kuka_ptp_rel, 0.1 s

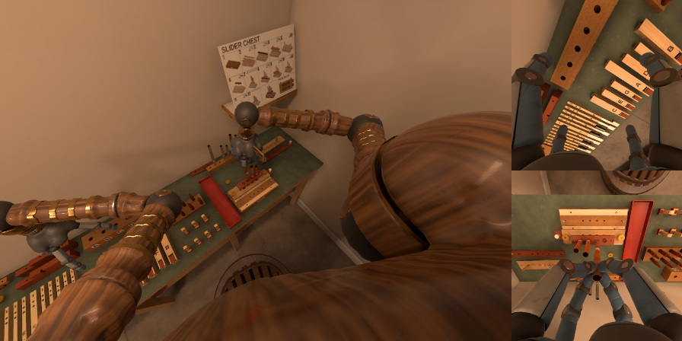R joints 57 69 -94 125 66 -96 9, 563 -199 1064, 8 2 -100, 53 85 6, 12, tips 0 -15 179, 16 0 178, 0 16 179, -16 0 178. L joints -22 50 84 107 -53 -105 12, 536 541 980, 0 0 -100, 0 -100 0, 195, tips 0 110 179, 110 0 179, 0 -110 179, -110 0 179. Torso joints 483. Base. Head -25 56. Camera 101 -31 1715, 50 -24 -83, -42 -91 0

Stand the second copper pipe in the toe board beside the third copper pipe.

R: PTP_REL {A1 -0.03, A2 -0.51, A3 -0.75, A4 -0.60, A5 -0.61, A6 0.29, A7 -0.30}
R: GRIP(0.0)
